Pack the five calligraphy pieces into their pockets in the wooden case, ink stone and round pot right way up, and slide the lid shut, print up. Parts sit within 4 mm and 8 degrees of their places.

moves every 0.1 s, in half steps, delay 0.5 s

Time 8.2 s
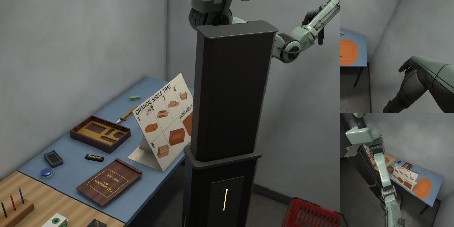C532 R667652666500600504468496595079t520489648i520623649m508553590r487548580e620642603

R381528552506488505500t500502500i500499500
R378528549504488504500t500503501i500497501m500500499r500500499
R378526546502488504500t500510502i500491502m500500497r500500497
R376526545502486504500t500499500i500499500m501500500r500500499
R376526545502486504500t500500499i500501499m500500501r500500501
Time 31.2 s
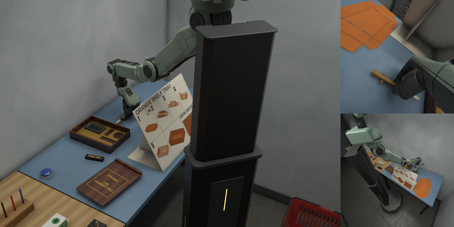C532 R452764671476596513580528446000t519543649i521569651m508552585r487548575e491672615

R500466500503500503500
R500460497505496507500r500501498
R498458496508492512500
R497458495508490515500
R488460492508480515500
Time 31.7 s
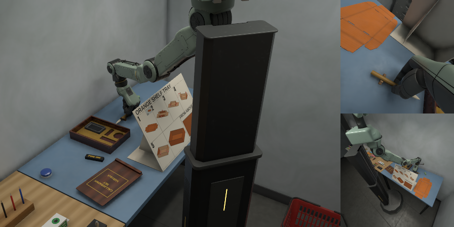C532 R452762671475596514580528446000t519543649i521569651m508552579r487549571e492673614

R477468490506462514500
R471480487501450514500
R472492486492448512500
R475500486486448512500
R475502486484450512500
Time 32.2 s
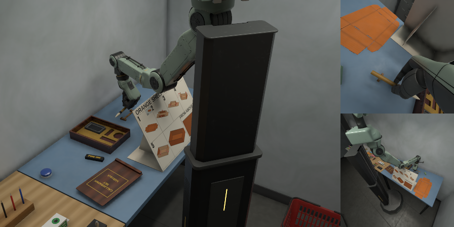C532 R451751671465592517580539454000t519543649i521569651m508553578r487550569e498681607

R474502484484450512500
R472500480484450515500
R464492471490450518500
R455482460498452520500
R446470443509454514500
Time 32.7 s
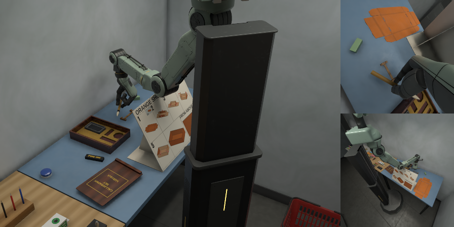C532 R442748665451586489587549494000t519543649i521569651m508553578r487550569e500683604

R439460427524458506500
R439464418537464495500
R443474414540472485500
R444488412540474479500
R447506409536472475500
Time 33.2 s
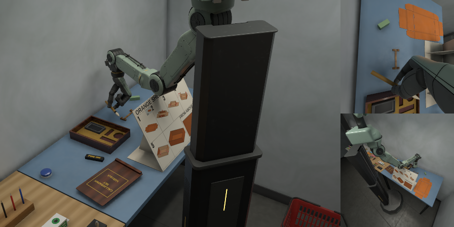C532 R431744654451578461574561530000t519543649i521569651m508553578r487550569e498683602

R454518416524472479500
R465524431511476485500
R477526447501480490500
R485522463494486495500
R490518475493490496500
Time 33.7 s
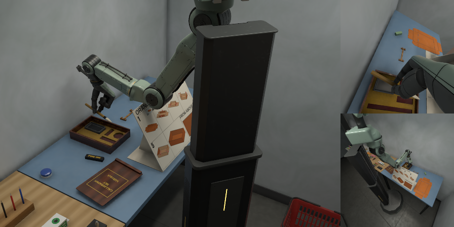C532 R418739634471593478566536566000t519543649i521569651m508553578r487550569e493687586

R493512483494492497500
R495506490
R497502495497498500500
hold
R500500500499500501500
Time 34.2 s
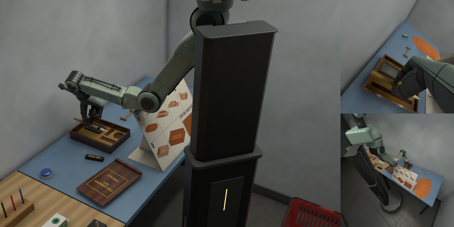C532 R411746618487597479555525580000t519543649i521569651m508553578r487550569e487686577

R501500501
hold
hold
B500500500
R500500506 B499500501
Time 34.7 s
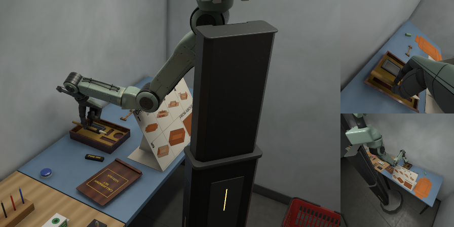C532 R410747616487596477553526580000t519543649i521569651m508553578r487550569e486685577

R499500510 B496500502
R498498514 B494500502
R500498518501502499500 B493500501
R500500527 B491500501
R499500531500502500500 B489500503
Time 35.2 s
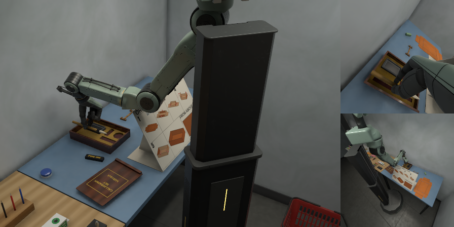C532 R410747616487596476553527580000t519543649i521569651m508553578r487550569e487686577

R499498534 B488500503
R499498537501504501500 B487500503
R498500538 B485500504
R498500541500502500500 B485500504
R498498544500504500500t502508498 B485500503
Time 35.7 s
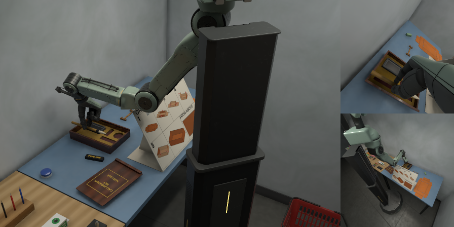C532 R409747616488596476552526581000t519543649i521569651m508553578r487550569e485684575

R501500547 B484500503
R498500547501504501500 B484500503
R501498544 B485500503
R499498543500504500500 B485500503
R498500541 B485500504
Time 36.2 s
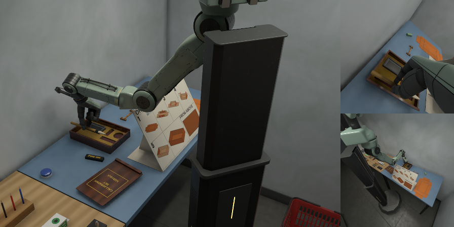C532 R409747615488596476552527581000t519543649i521569651m508553578r487550569e483680570

R499500537500502500500 B487501503
R499498534501502501500 B489501503
R502500531 B490501504
R500500524500502500500 B491501504
R497500519 B492501504
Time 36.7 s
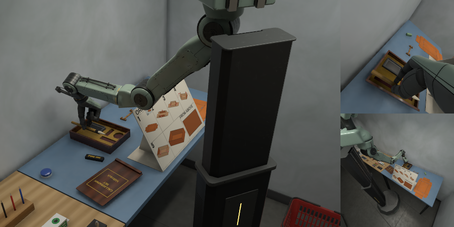C532 R409747615488596476553527581000t520543649i521569651m508553578r487550569e482676567

R498500514 B494501504
R500500508
R502498507500502500500 B499501502
R502500507
R502500504 B500501503
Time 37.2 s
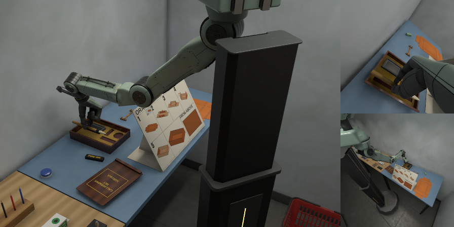C532 R410747616487596476553527581000t520543649i521569651m508553578r487550569e482673566

R503500503 B500501505
R503500503 B500501506
R506500505500502500500 B500501506
R508500510 B500501506
R509500514500502500500 B500501507
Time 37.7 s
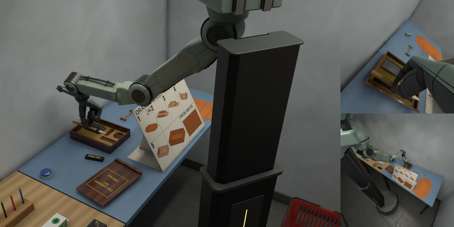C532 R410747617487596476553527580000t520543649i521569651m508553578r487550569e481671566

R509500514 B500501509
R511498515500504500500 B500501510
R511498515 B500501511
R514500518501504499500 B500501512
R517500520501504499500 B500501513
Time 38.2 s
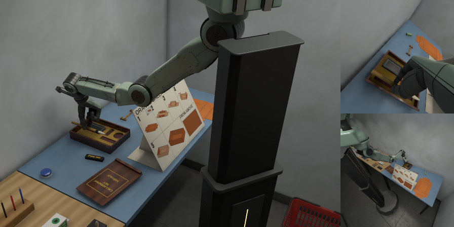C532 R409747615487596476552527581000t520543649i521569651m508553578r487550569e481672565

R517500523500506500500 B500501514
R517500526500506500500 B500501514
R518500527500504500500 B500501515
R521498530500506500500 B500501517
R521500530500506500500 B500501518
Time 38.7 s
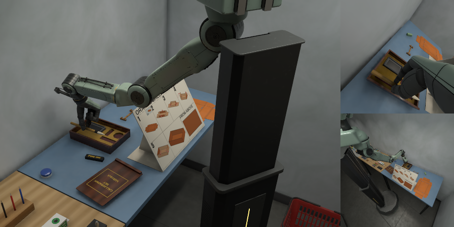C532 R408747614488596477552526581000t520543649i521569651m508553578r487550569e480672564

R521500530500506500500 B500501518
R526500534500506500500 B500501519
R526500537500508500500 B500501520
R526500537500508500500 B500501521
R526500540501508499500 B500501521
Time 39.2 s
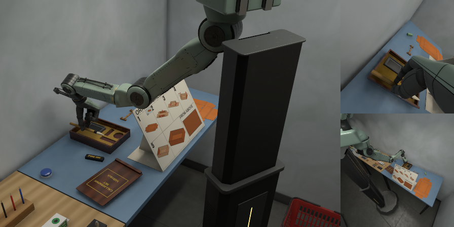C532 R407747613488596476551527582000t520543649i521569651m508553578r487550569e480673563

R528500541501508499500 B500501521
R529500542501508501500 B500501522
R531500544500508500500 B500501523
R531500544500508500500 B500501523
R529498545500510500500 B500501523
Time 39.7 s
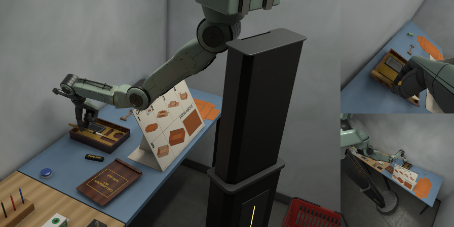C532 R407747612488596476551526582000t520543649i521569651m508553578r487550569e479673562

R532500545500510500500 B499501524
R531498547500510500500 B499501524
R532500545501510499500 B500501525
R531500547503508500500 B500501525
R534500549500508500500 B500501525
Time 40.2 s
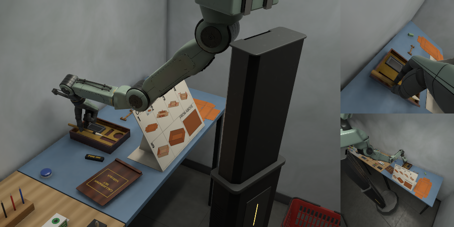C532 R406747611488596476550527582000t520543649i521569651m508553578r487550569e478674561

R535500551500510500500 B500501525
R534500549500510500500 B500501525
R535500551500510500500 B499501524
R535500551501510499500 B499501524
R534500549501510499500 B500501525
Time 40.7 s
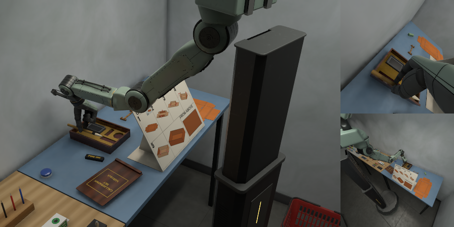C532 R406747610488596476550527583000t520543649i521569651m508553578r487550569e478675559

R531500547500510500500 B500501525
R532500548500510500500 B500501524
R534500549500510500500 B499501523
R534498549500510500500 B499501523
R532498548500510500500 B500501523
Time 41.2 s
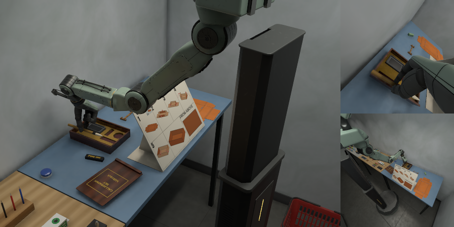C532 R406747610489596476550526583000t520543649i521569651m508553578r487550569e477676558

R531500544503508500500i502491497 B500501523
R529502545503508500500 B500501521
R531500547500510500500 B499501521
R531498544500510500500 B499501521
R532498542500508500500 B500501521
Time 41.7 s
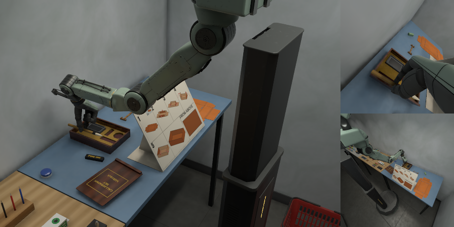C532 R406747610488596476550527582000t520543649i521569651m508553578r487550569e477676558

R528500538500508500500 B500501520
R525500541501508499500 B500501518
R526500543501508499500 B499501517
R526500537500508500500 B500501517
R526500534500506500500 B500501516
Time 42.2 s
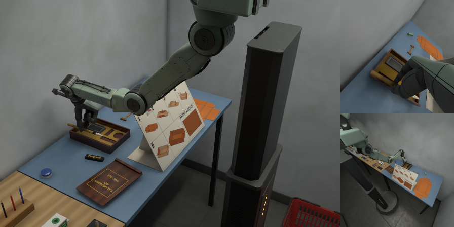C532 R406747611488596476550527582000t520542649i522568651m508553578r487550569e477676557

R523498531500506500500 B500501515
R522500533500506500500 B499501514
R520500532500506500500 B499501514
R520500529500506500500 B500501512
R518498525500506500500 B500501511
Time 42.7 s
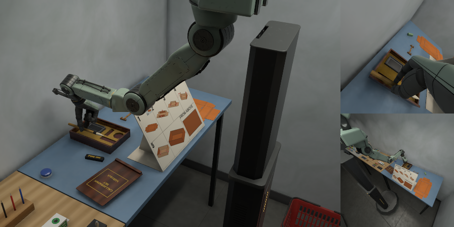C532 R407747612488596476551526582000t520542649i522568651m508553578r487550569e477676557

R517500523501506499500 B500501509
R515500525 B500501509
R514500521500504500500 B500501508
R512500516 B500501507
R511500515500502500500 B500501506
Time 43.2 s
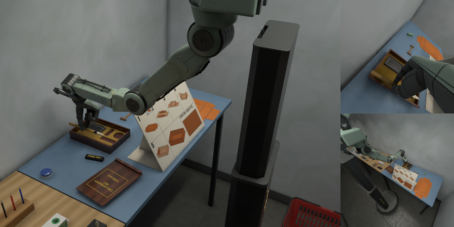C532 R407747613488596476551527582000t520542649i522568651m508553578r487550569e477676557

R509500514500502500500 B500501504
R508500512500504500500 B500501503
R508500510
R505500507
R504500504
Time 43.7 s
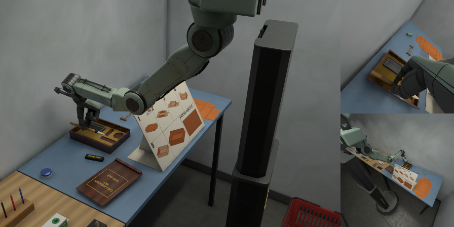C532 R408747614488596476552527581000t520542649i522568651m508553578r487550569e477676557

R504498504
hold
hold
hold
R508510497 B500500500
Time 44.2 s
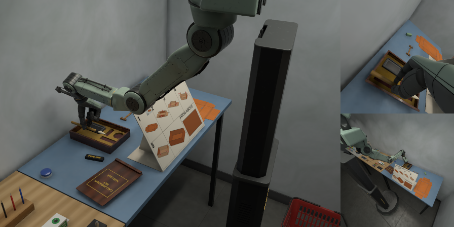C532 R409747616488596476553527581000t520542649i522568651m508553578r487550569e477676558

R515520495
R519524493500502500500
R517520493
R512516495
R507510498
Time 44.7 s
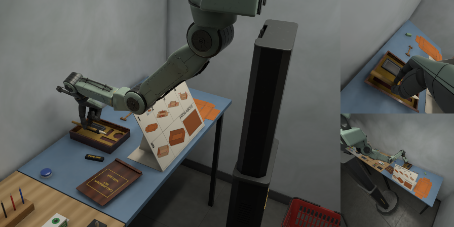C532 R410747616488596476553527581000t520542649i522568651m508553578r487550569e478676557

R504506498
hold
hold
R501510499500502500500
R503520497
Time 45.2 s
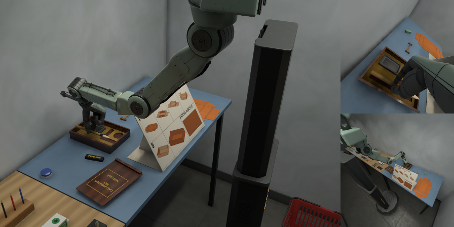C532 R414752615487596476553527580000t520542649i522568651m508553578r487550569e481679556

R501522499499502499500
R501520499499502499500
R500516500500502500500
R500512500500502500500
R500508500
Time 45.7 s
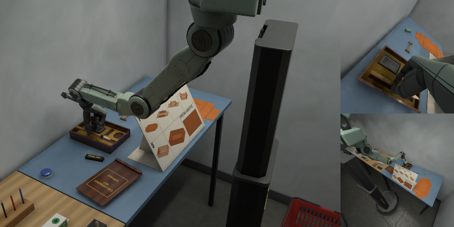C532 R415755614487596477554527580000t520542649i522568651m508553578r487550569e481679556

R500506500
R500506500
R500504500t501506498i500494498
R500502500t501502499i500498499
Rt501500500i500501500
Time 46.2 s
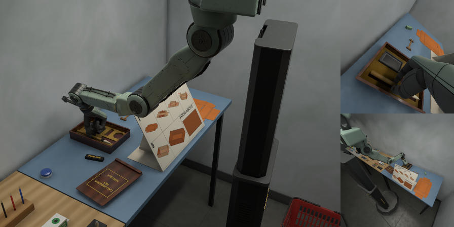C532 R415759614487596476556527579000t520542649i522568651m508553578r487550569e480678557

Rt501500500
R500502500t499500500i500502500
Rt500500499i500502500
Rt500498499i500505500
Rt500496499i499508500m500500502r500499503
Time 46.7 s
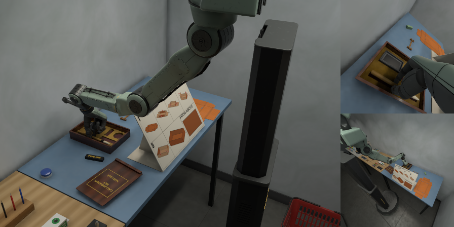C532 R415760614487596476556527579001t520541649i522568650m508553578r487550569e480678557

Ri498509501m500498505r500499506
Rt499498500i498508501m500497506r500499507
Ri498507501m500497505r500499506
Rt499502500i499501500m500501507r500499505
Rt500506499i500496499m500502502r500500499
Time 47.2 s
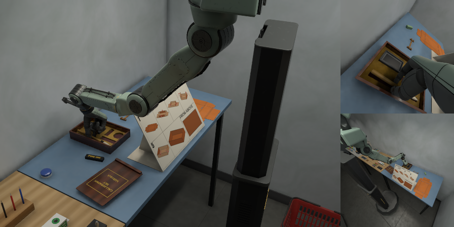C532 R415760614487596476556527579003t520539649i522570650m508553578r487550569e480678557

Rm500501498r500500496
Rr500500496
R500498500t499496501i499504502m500500503r500500504
R500482500i499505502m500502504r500500505
R500462500t499495501m500501504
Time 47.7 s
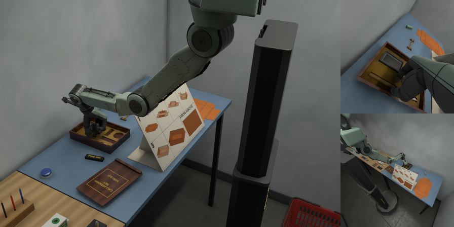C532 R415760614487596476556527579003t519540648i521573649m508551588r487548578e480678557

R501442496501498499500m500501502
R502436489503496497500t500498500i500501500
R504456474505494497500t501497500i500503499
R508480459510490495500t501499500i500501499
R510496450511488494500t500496500i499504500
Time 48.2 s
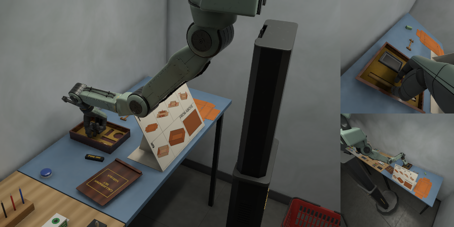C532 R415756614487596476556527579005t519539648i521575650m508553588r487549579e481679556

R510500447511488494500t500497500
R510502447510488495500t500494500i499506500
R510502450510488495500t500498500i500502500
R510500450510490495500t500496500i499504500
R510500447511488497500t500498500i500502500
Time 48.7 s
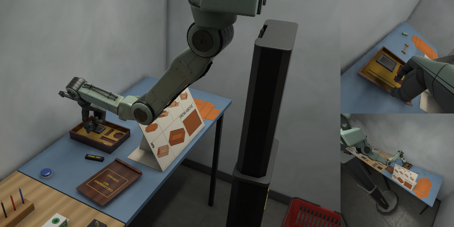C532 R416746606492598482550519584009t520536648i521576650m508553590r487549580e485685549

R512500438514486496500t500495500i499505500
R515506430515484495500t500494500i499505500
R511526443514484496500
R507548466511488497500t500499500i500501500
R502552486507494498500t500499500i500501500
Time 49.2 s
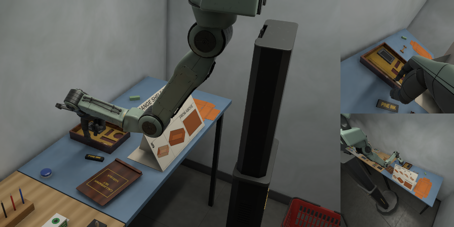C532 R419746593497600492541508591018t519530648i520582650m508553590r487549580e493691538

R500542497t500501500i500499500
R500530500500498500500i499500500
R500518500i500499500
R501510499i500501500
R500504500i501500500
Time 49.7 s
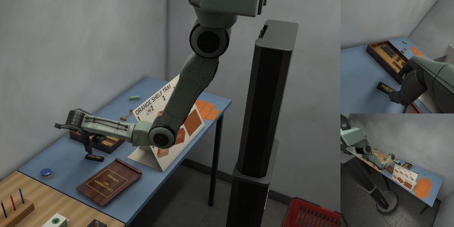C532 R422753581501600504531496595025t519525648i519587650m508553590r487549580e500694531

Ri500501500
Ri499500500
Ri499500500
hold
Rt500501500i500498500
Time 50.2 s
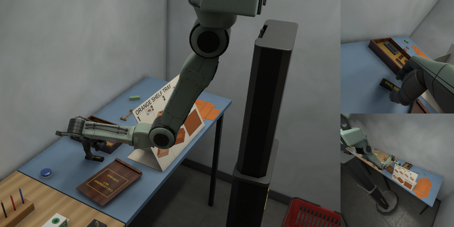C532 R422759581501600505530495595025t519526648i520587650m508553590r487549580e500695530

R501508501t500502500i500497500
R502516504t501506499i501493499m500499497r500500497
R502520504t500502500i500497500m499500500r500500501
R501518501i500498500r500500501
R500514500t500503500i501496499m500500499r500500499
R499510499t500501500i500499500m500500501r500500501
R499506499i500498500r500499500
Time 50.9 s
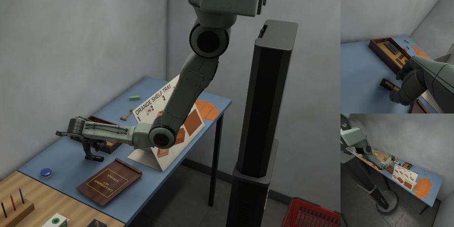C532 R422760581501600504530496595023t519527648i519586650m508553590r487549580e500695530

Rt500503499i500496499m500500499r500500499
Rt500499500i499500500m500500501r500501500
Rt500503500i500497500m500500499r500501499
Rt500498501i500502501m500500502r500500501
Rt499502501i500497501
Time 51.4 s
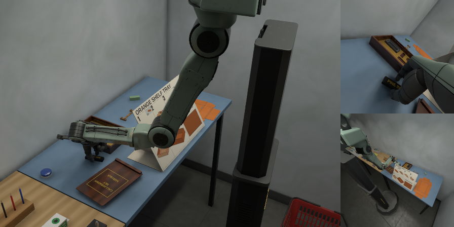C532 R422765581501600504530495595016t520531648i520581650m508552589r487548579e499694530

Rt499503500i500496500
Rt500505500i501494500
Rt500505500i501494500
Rt500504500i500495500
Rt500501500i500498500
Rt501504499i501495498m500500498r500500499
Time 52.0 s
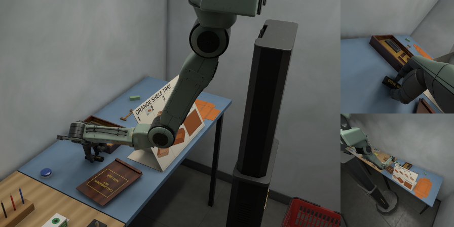C532 R422765581501600504530496595014t519532649i520579651m508552590r487549579e499694530

Rt501508498i502491497m500499496r500500496
hold
Rt501510498i501491498m500500496r500500496
Rm500500496r500500497
Rm500500496r500500497
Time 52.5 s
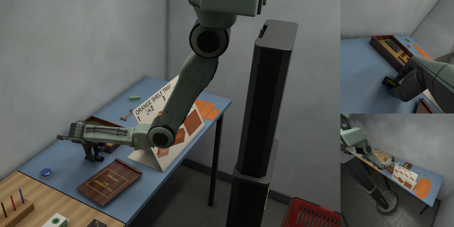C532 R422765581501600504530495595008t519536649i521574651m508552590r487549579e499694530

Ri501491497m500500496r500501497
R500498500
R500482500500502500500m500500496r500501497
R501462501500504500500
R500438503500508500500m500500497r500501497
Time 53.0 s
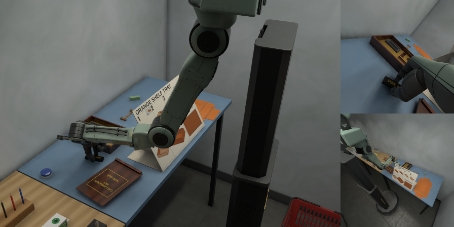C532 R422765581501600504530496595006t520537649i521573651m508552584r487549574e499694530

R503426508499512499500
R515442540499514499500m500501498r500501498
R527470575500516500500
R532490593500518500500
R533498595500518500500m500501499r500501500
